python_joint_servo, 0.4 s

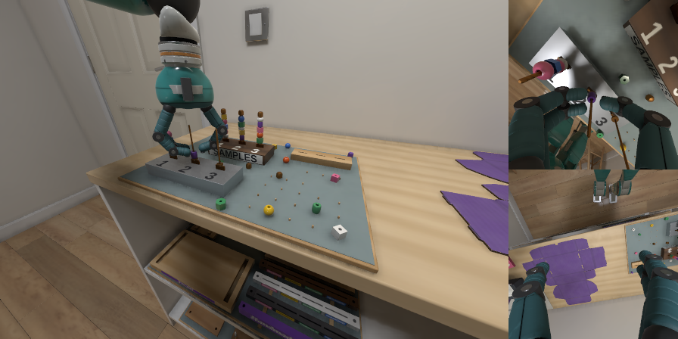R joints 134 73 -67 108 128 -110 -16, 371 -171 387, 0 0 -100, 0 100 0, 126, tips 0 -75 146, 12 74 147, -12 74 147. L joints 71 93 -59 128 -90 78 20, 370 322 56, -4 1 -100, 83 -55 -4, 15, tips 0 17 129, 12 -16 130, -12 -15 130. Torso joints 430. Base. Head 34 29. Camera 178 51 191, 73 49 -48, 56 -83 0
right.servo_j([2.339, 1.272, -1.161, 1.879, 2.226, -1.916, -0.282])
right.gripper.move(0.126)
right.move_thumb(0.000, -0.075, 0.146)
right.move_index(0.012, 0.074, 0.147)
right.move_middle(-0.012, 0.074, 0.147)
left.servo_j([1.234, 1.625, -1.031, 2.230, -1.571, 1.370, 0.354])
left.gripper.move(0.015)
left.move_thumb(0.000, 0.017, 0.129)
left.move_index(0.012, -0.016, 0.130)
left.move_middle(-0.012, -0.015, 0.130)
torso.move(0.430)
base.move(0.000, 0.000, 0.000)
head.move(0.593, 0.504)

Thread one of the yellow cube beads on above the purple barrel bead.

right.servo_j([2.339, 1.271, -1.162, 1.877, 2.225, -1.916, -0.283])
left.servo_j([1.357, 1.681, -0.920, 2.170, -1.387, 1.534, 0.149])
left.gripper.move(0.016)
